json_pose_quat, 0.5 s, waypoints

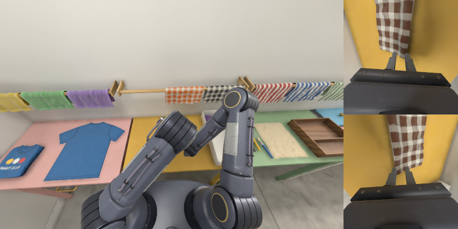R 410 -119 52, 47 -1 -88, 88 1 47, 24. L 409 75 51, 47 1 -88, -88 -1 -47, 23. Base. Head -3 49. Camera 51 -6 804, 66 -3 -75, -5 -100 0
{"right": {"position": [0.410, -0.119, 0.052], "rotation": [0.175, 0.685, 0.687, 0.169], "gripper": 0.024}, "left": {"position": [0.409, 0.075, 0.051], "rotation": [0.173, -0.688, 0.684, -0.169], "gripper": 0.023}, "base": [0.000, 0.000, 0.000], "head": [-0.052, 0.849]}

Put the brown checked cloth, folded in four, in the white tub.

{"right": {"position": [0.418, -0.102, 0.087], "rotation": [0.104, 0.782, 0.606, 0.098], "gripper": 0.035}, "left": {"position": [0.407, 0.108, 0.103], "rotation": [0.104, -0.767, 0.625, -0.099], "gripper": 0.032}, "head": [-0.054, 0.849]}
